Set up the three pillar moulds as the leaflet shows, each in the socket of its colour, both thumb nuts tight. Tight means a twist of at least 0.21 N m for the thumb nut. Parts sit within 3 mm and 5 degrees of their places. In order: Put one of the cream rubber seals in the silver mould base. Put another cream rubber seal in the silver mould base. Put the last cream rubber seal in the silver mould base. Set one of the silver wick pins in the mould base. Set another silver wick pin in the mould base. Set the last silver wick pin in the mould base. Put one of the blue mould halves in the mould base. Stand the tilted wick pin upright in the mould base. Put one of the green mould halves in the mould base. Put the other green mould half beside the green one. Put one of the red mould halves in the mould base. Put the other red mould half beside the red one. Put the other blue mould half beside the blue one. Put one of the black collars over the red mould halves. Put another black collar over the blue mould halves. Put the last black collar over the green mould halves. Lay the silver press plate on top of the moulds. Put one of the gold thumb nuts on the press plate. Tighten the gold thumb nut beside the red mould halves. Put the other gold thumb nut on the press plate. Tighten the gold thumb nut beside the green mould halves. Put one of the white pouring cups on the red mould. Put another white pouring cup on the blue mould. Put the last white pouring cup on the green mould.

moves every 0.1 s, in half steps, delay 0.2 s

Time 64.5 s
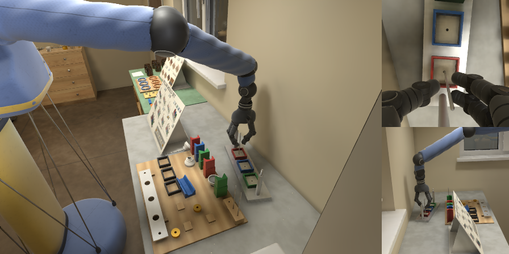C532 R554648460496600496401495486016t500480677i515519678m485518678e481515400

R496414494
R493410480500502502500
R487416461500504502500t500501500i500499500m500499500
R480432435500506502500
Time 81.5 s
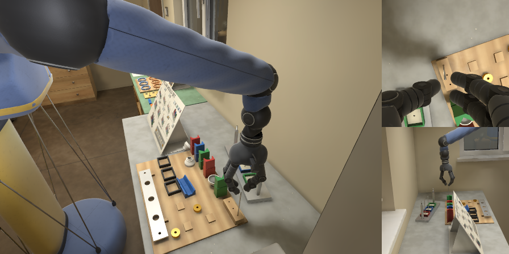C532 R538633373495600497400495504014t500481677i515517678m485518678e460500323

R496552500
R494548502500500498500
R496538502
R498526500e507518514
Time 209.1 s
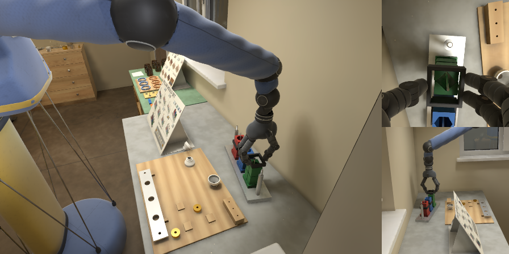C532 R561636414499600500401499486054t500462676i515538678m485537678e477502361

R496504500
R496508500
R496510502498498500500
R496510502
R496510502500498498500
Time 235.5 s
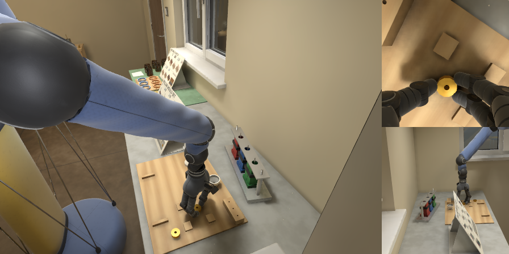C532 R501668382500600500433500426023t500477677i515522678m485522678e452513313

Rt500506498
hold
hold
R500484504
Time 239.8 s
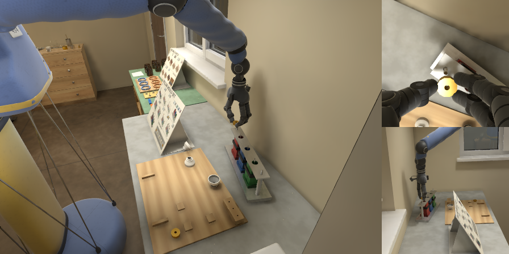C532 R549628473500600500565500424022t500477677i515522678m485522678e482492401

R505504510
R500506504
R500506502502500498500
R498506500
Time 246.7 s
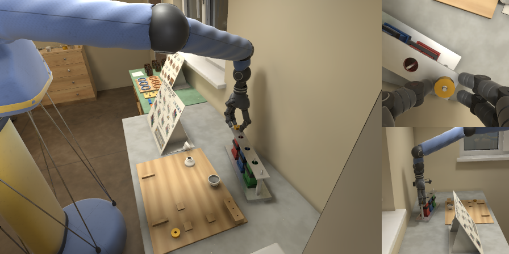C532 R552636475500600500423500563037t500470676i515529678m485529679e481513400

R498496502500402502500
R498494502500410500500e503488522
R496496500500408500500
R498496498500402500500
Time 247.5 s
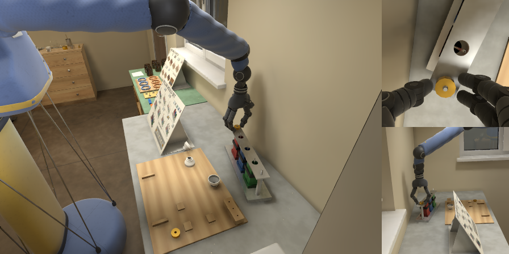C532 R552636475500600500429500429037t500470676i515529678m485529679e482500405

R498494500500384502500
R498494500500382500500
R498492500502382500500t500504500i500496500m500494499
R496496498500382502500t500505500
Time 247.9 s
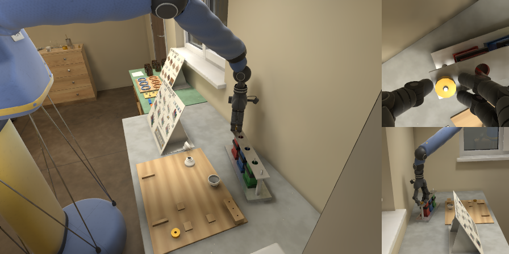C532 R552636475500600500507500400037t500470676i515529678m485529679e481491410

R496496500500388500500t500505500i500496500m500494499
R498496502500428500500t500505500i500496500m500495500
R498498500500472500500t500499500i500496500m500496500
Rt500499500i500496500m500496500
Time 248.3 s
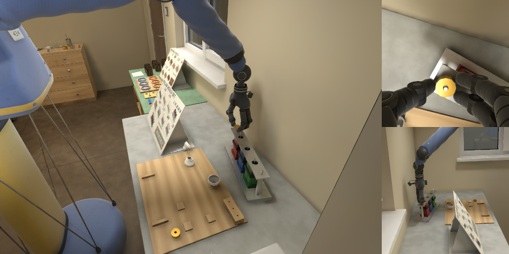C532 R552636475500600500564500423027t500474677i515524678m485523678e480484417

Ri500496500m500501500
R498496500500510500500i500496500
R496496502500550500500i500496500
R496496502500592498500t500502499i500499500m500499500
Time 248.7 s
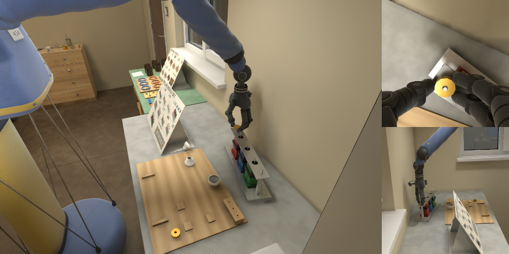C532 R552636474500600500561500420026t500473677i515519678m485522678e480484416

R496498500500616498500t500506498i500498499m500496499
R494500500500620500500t500509497i500495498m500493498
R496498500500618500500t500510497i500493497m500492498
R496498500500616500500
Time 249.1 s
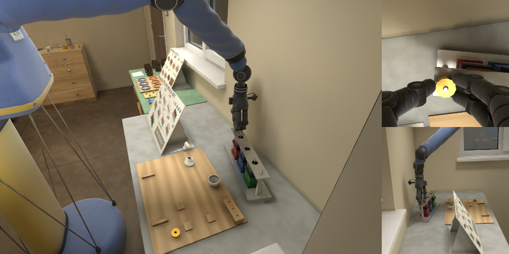C532 R552636475500600500484500401022t500475676i515519678m485520678e481492409

R494498502500616498500
R496498502498614500500
R496498502500612500500
R494498502500610500500
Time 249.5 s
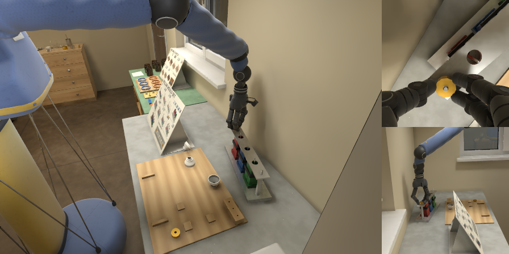C532 R552636475500600500416500445022t500475676i515519677m485520678e482501404

R494498500500610498500
R494498502498608500500e496540506
R496498502500610500500
R496498504500610500500
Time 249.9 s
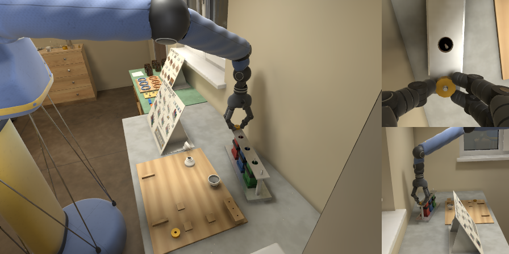C532 R552636474500600500402500521022t500475676i515518677m485519678e482509400

R494498502500608498500
R496498502498606500500
R496498502500606500500e497534508
R494498504500606500500
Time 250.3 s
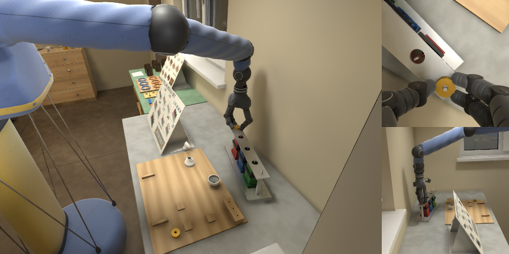C532 R552636474500600500438500578022t500475676i515518677m485519678e481516398

R494498502500604498500
R496498502500604500500
R496498502500604500500e495526510
R494498504500604500500
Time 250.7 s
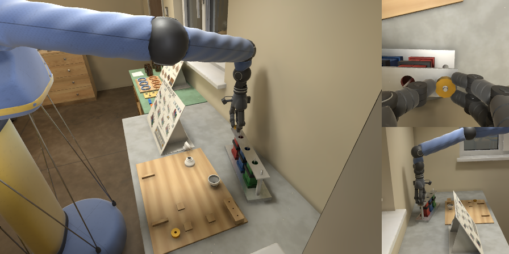C532 R552636474500600500519500598022t500475676i515518677m485519678e480522397

R496496504498604498500
R496498502498604498500
R496498502500604498500
R496496502500604498500
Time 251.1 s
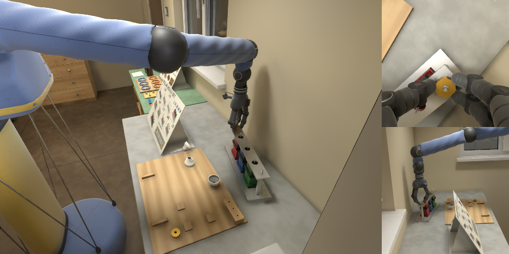C532 R552636474500600500575500566022t500475676i515518677m485520678e479527397

R496498502500604500500e493524512
R496498502500604500500
R496498502500588498500t500505499i500497500m500496499e497514510
R496498502500550498500t500501500i500499500m500499500
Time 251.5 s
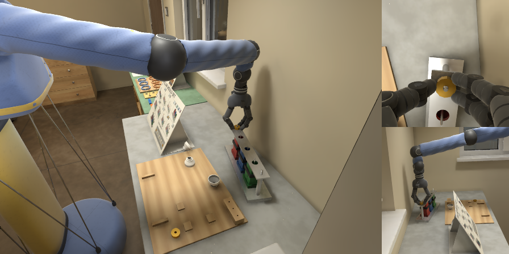C532 R552636474500600500600500497022t500475676i515519677m485520678e478532397

R496498502t500498500i500501500m500501500e503492510
R496500502500500500500t500497500i500502500m500502500e503488512
R496498502500478500500t500496500i500503500m500503500e503486512
R496496500500438500500t500495500i500508500m500507500
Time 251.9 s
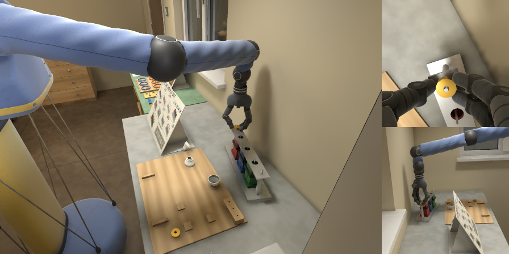C532 R552636475500600500597500475026t500473676i515520678m485522678e479531397

R498494500500408502500t500498500i500508500m500507500
R498496500500396502500
R498496500500396500500i500502500m500502500e505476510
R496496500500396500500
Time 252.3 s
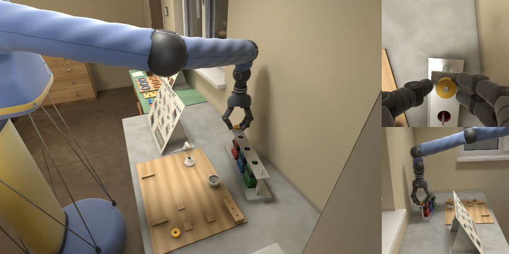C532 R552637475500600500592500540037t500470676i515529678m485530678e479527398

R498494500500396500500m500499500
R496496502500396502500
R498496500500396502500e503476518
R496496500500396502500
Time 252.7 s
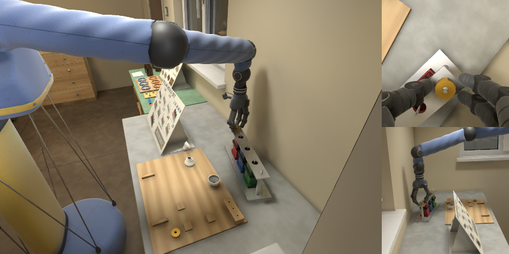C532 R552636475500600500548500588037t500470676i515529678m485529678e480522398

R498496500500396500500
R498496500500396500500
R498496500500392500500e503472520
R498494500500392500500
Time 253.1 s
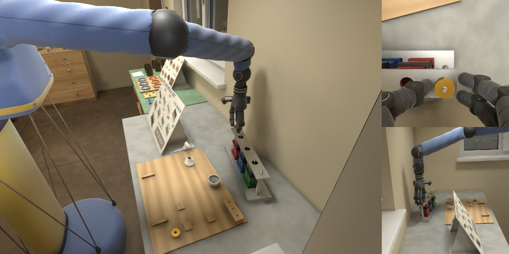C532 R552637475500600500475500597037t500470676i515529678m485529678e481516399

R496496500500398500500
R496496500500406502500
R496496500500412502500
R498494502500406500500
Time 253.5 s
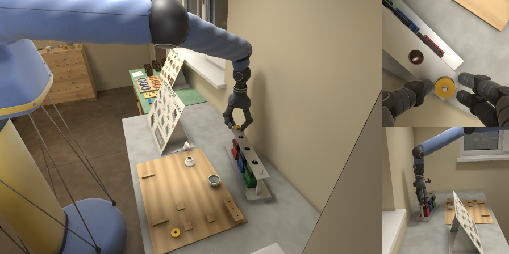C532 R552637474500600500412500548037t500470676i515529678m485529678e482509401

R496496502500398500500
R496496502500392500500
R498496500500388500500
R498496500500386500500
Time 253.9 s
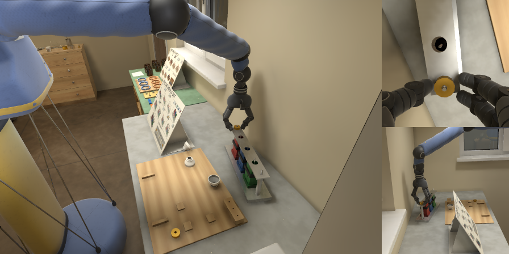C532 R552636475500600500401500485037t500470676i515529678m485529678e482503403

R498494500500386500500
R498496500500386500500
R498496500500386502500e498466534
R496496502500384502500
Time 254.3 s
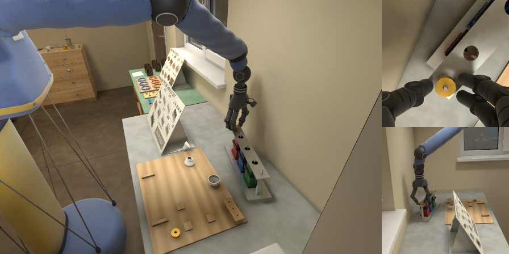C532 R552637475500600500444500417037t500470676i515529678m485529678e482495407

R498494502500382500500
R498494500500384500500t500505500i500495500m500494500
R496496500500392500500
R496496500500404500500t500505500i500495500m500494500
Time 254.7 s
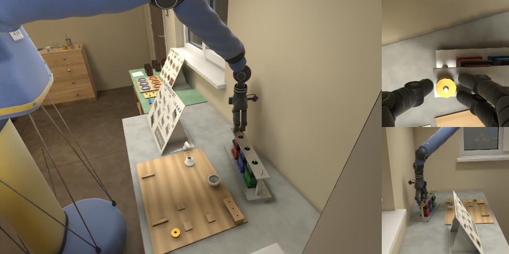C532 R552637475500600500524500403034t500471676i515528678m485528678e480486415

R498496500500440500500t500505500i500495500m500494500
Rt500499500i500495500m500494500
Rt500499500i500495500m500499500
R498496498500500500500i500495500
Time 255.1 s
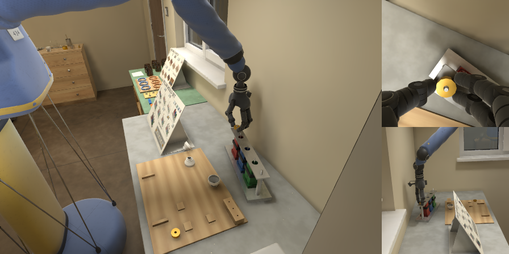C532 R552636475500600500565500424025t500474677i515521678m485521679e480483417

Rt500503499i500499500m500497499
Rt500507498i500498499m500494498
R496498502500510500500
R496498502500550500500t500507498i500497499
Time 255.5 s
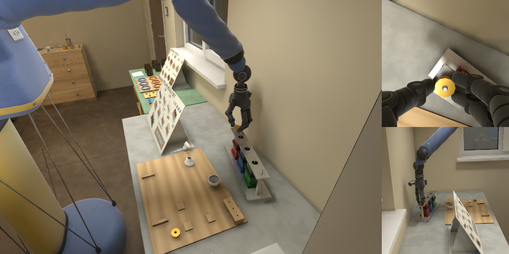C532 R552636475500600500565500424024t500474677i515520678m485519678e480483417

R496498500500592500500t500507498i500496498m500495498
R498498500500614498500t500507498i500495498m500493498
R496498500500620498500t500508497i500494498
R496496502500618498500t500509497m500492498
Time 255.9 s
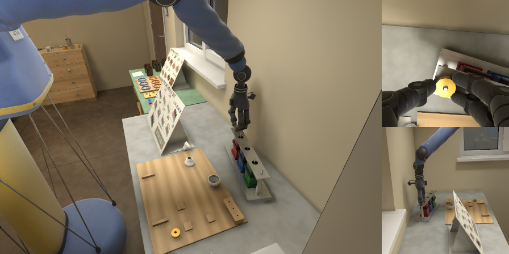C532 R552636475500600500505500400022t500475677i515519678m485519678e481489412

R496496500500616500500t500510497i500494498
R496498502500616500500
R496498502500614500500
R496498502500612498500
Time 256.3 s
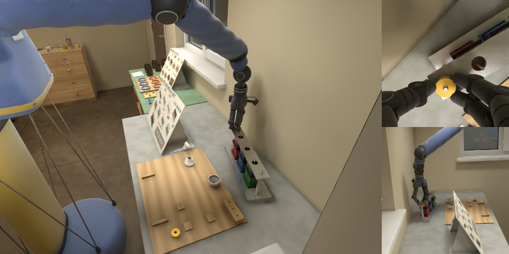C532 R552636475500600500429500430022t500475676i515519678m485519678e482499405

R494498502500610498500
R496498502500610500500
R496498502500610500500e500542506
R494498502500608500500
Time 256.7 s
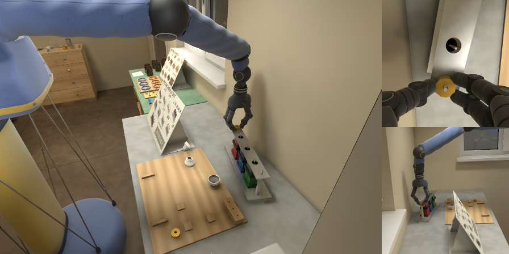C532 R552636474500600500400500493022t500475677i515519677m485519678e482508401

R494498502498608498500
R496498502500608498500
R496498502500608500500
R496498502500606500500e495534508
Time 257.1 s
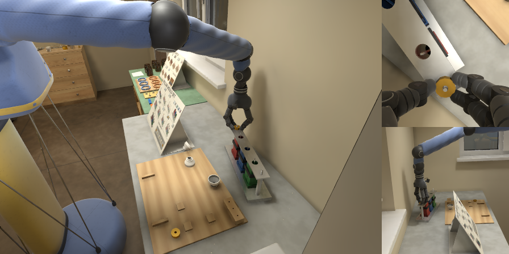C532 R552636474500600500424500565022t500475677i515519677m485518678e481514398

R496498502500604500500
R496498502500604498500
R496498502500606500500
R496498502500606500500
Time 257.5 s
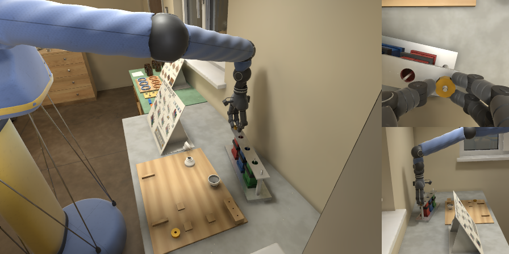C532 R552636474500600500500500600022t500475677i515519677m485518678e481521397

R494498502498604500500e495524514
R494498502498604498500
R496496502500604498500
R496496502500604498500
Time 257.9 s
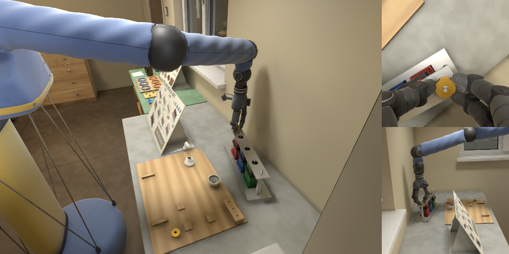C532 R552636474500600500568500573021t500475677i515519677m485519678e480526397

R496496502500604500500
R496498502500604500500
R494496502500604498500e497520512
R494498502500588498500t500505498i500497499m500495498
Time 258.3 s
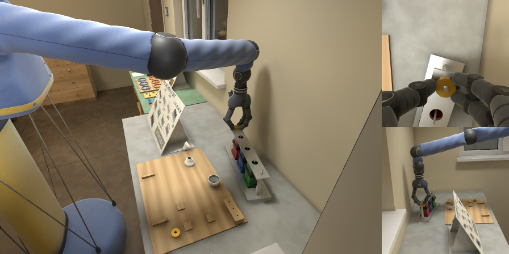C532 R552636474500600500600500507022t500475677i515519677m485519678e479531397

R496498502500550500500t500501500i500499500m500499500e499502512
R496498502t500498500i500501500m500501500
R496498502500500500500t500497500i500502500m500502500e503488514
R496500502500478500500t500496500i500503500m500503500e503484510
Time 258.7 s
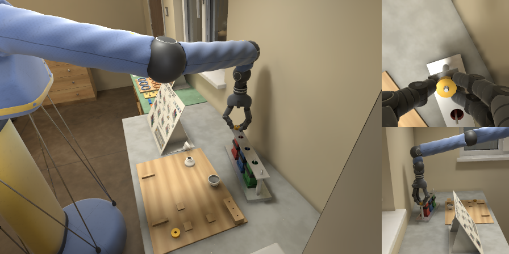C532 R552636474500600500597500475024t500475677i515521678m485521679e478532397

R498498500500438500500t500494500i500507500m500509500
R498496500500408500500t500497500i500507500m500509500
R498496502500396502500i500505500m500509500
R496496500500394502500m500503499
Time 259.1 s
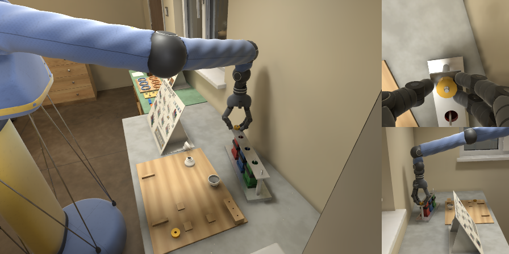C532 R552637475500600500598500522037t500469677i515528678m485529679e479528397

R498496500500394500500m500499499e505476512
R498496500500396500500m500498500
R496496502500396502500
R496496500500396502500
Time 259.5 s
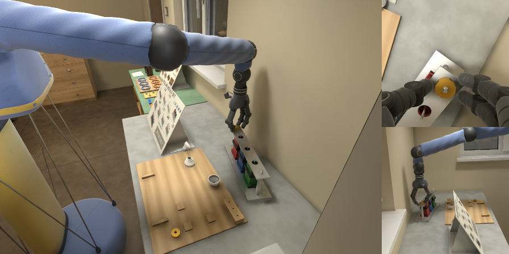C532 R552637475500600500556500583038t500469677i515529678m485530678e480523398

R498496498500396500500e505474516
R498496500500396500500
R498496500500396500500
R496496500500394502500
